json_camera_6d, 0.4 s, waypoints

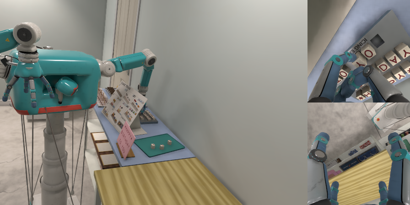R -432 -20 804, -15 93 34, 80 -8 59, 126, tips 0 -73 123, 72 0 123, 0 72 123, -72 0 123. L -115 82 1849, -15 93 35, -41 -38 83, 0, tips 0 -24 80, 15 0 124, 0 5 97, -16 0 124. Base. Camera 759, 15 -93 -34
{"right": {"position": [-0.432, -0.020, 0.804], "rotation": [-0.578, -0.360, 0.733, 0.802, -0.083, 0.592], "gripper": 0.126, "thumb": [0.000, -0.073, 0.123], "index": [0.072, 0.000, 0.123], "middle": [0.000, 0.072, 0.123], "ring": [-0.072, 0.000, 0.123]}, "left": {"position": [-0.115, 0.082, 1.849], "rotation": [-0.898, 0.020, -0.439, -0.413, -0.378, 0.829], "gripper": 0.000, "thumb": [0.000, -0.024, 0.080], "index": [0.015, 0.000, 0.124], "middle": [0.000, 0.005, 0.097], "ring": [-0.016, 0.000, 0.124]}, "base": [0.000, 0.000, 0.000]}

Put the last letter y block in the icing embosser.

{"right": {"position": [-0.432, -0.020, 0.804], "rotation": [-0.578, -0.361, 0.732, 0.802, -0.083, 0.592], "gripper": 0.126, "thumb": [0.000, -0.073, 0.123], "index": [0.072, 0.000, 0.123], "middle": [0.000, 0.072, 0.123], "ring": [-0.072, 0.000, 0.123]}, "left": {"position": [-0.117, 0.095, 1.854], "rotation": [-0.898, 0.020, -0.439, -0.413, -0.378, 0.829], "gripper": 0.000, "thumb": [0.000, -0.024, 0.084], "index": [0.000, 0.000, 0.116], "middle": [0.000, 0.012, 0.085], "ring": [-0.002, 0.000, 0.118]}, "base": [0.000, 0.000, 0.000]}
